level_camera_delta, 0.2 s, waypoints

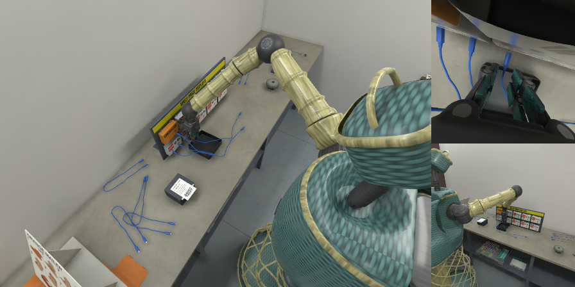R -177 1030 815, -5 100 4, 54 -1 84, 29. Base. Camera 1912, -3 81 59, 100 4 0

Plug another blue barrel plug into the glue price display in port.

R498504500500501500495 B500500500
